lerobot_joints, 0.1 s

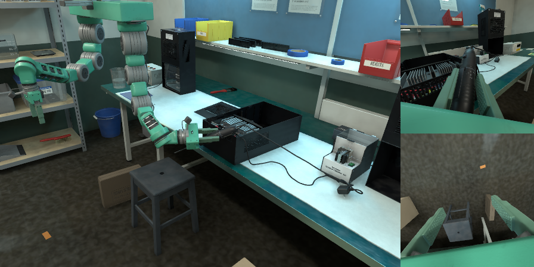R joints -34 15 50 48 120 148 154, 471 77 898, 0 0 -100, 0 -100 0, 104. L joints 69 -2 17 79 65 84 41, -26 812 908, -77 64 4, 59 72 -36, 35. Torso joints 238. Base. Camera 799 1557 1454, -62 -65 -44, -72 69 1
{"right_j1.pos": -33.7, "right_j2.pos": 14.6, "right_j3.pos": 50.3, "right_j4.pos": 47.7, "right_j5.pos": 120.0, "right_j6.pos": 147.7, "right_j7.pos": 153.7, "right_grip.pos": 100, "left_j1.pos": 69.4, "left_j2.pos": -1.7, "left_j3.pos": 16.6, "left_j4.pos": 78.8, "left_j5.pos": 64.6, "left_j6.pos": 83.8, "left_j7.pos": 41.5, "left_grip.pos": 34, "t1.pos": 238.4, "forward.pos": 0.0, "left.pos": 0.0, "turn_left.pos": 0.0}

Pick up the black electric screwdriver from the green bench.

{"right_j1.pos": -33.7, "right_j2.pos": 14.6, "right_j3.pos": 50.3, "right_j4.pos": 47.7, "right_j5.pos": 120.1, "right_j6.pos": 147.7, "right_j7.pos": 153.7, "right_grip.pos": 100, "left_j1.pos": 69.3, "left_j2.pos": -1.0, "left_j3.pos": 17.7, "left_j4.pos": 78.8, "left_j5.pos": 67.9, "left_j6.pos": 86.8, "left_j7.pos": 37.4, "left_grip.pos": 25, "t1.pos": 238.5, "forward.pos": -0.1, "left.pos": 0.0, "turn_left.pos": 0.0}
